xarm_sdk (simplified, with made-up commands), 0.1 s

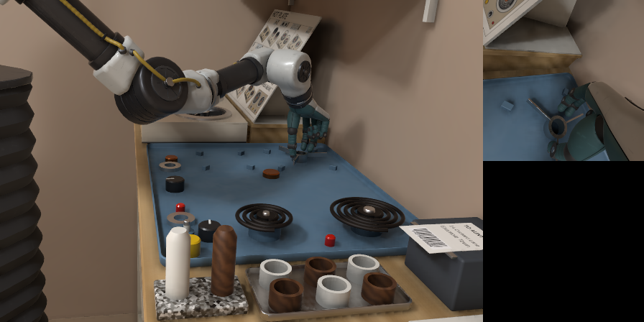R 568 -493 34, 0 0 -100, 99 -17 0, 47, tips 15 16 125, 23 78 126, 6 78 126, -10 40 66, -22 39 60. Base. Camera -498 -858 369, 85 41 -32, 45 -89 6
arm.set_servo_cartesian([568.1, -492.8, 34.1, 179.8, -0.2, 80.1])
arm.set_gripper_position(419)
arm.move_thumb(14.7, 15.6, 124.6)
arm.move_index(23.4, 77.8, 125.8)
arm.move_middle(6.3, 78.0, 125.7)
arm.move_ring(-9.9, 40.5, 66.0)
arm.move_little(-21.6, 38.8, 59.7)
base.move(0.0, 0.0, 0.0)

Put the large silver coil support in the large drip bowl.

arm.set_servo_cartesian([568.0, -493.1, 25.0, 179.8, -0.1, 80.1])
arm.set_gripper_position(320)
arm.move_thumb(14.7, 21.6, 124.6)
arm.move_index(23.4, 71.8, 125.8)
arm.move_middle(6.3, 72.0, 125.7)
arm.move_ring(-10.0, 40.3, 65.4)
arm.move_little(-21.4, 38.7, 59.7)
base.move(-0.2, 0.0, 0.0)
